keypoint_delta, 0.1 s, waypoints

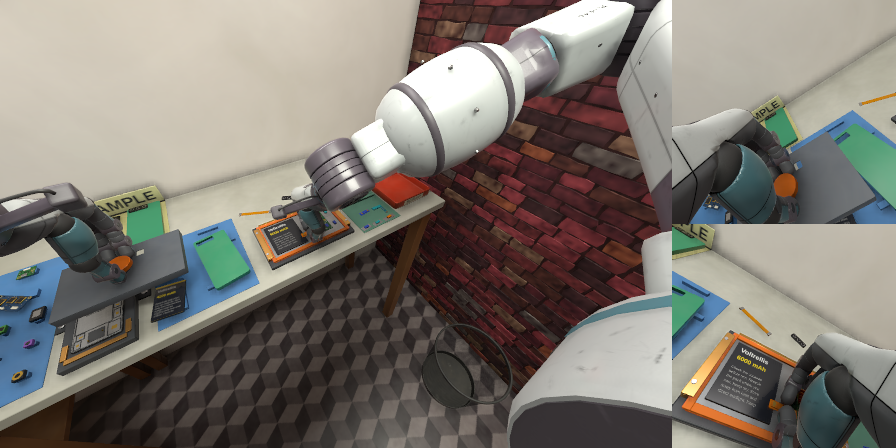R -62 413 391, 0 100 0, -41 0 91, 0, tips 24 46 133, 28 69 135, 9 56 79. L -360 310 225, 1 100 3, 53 2 -85, 28, tips 21 -35 154, 34 -82 154, 9 -83 154. Base. Camera 429, 0 70 71, 100 0 0

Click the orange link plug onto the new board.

R500519500502500499502500499t502511495i501490495m500500500 L500500501491500513507501486t501490498i499506499m500504499 B500500500
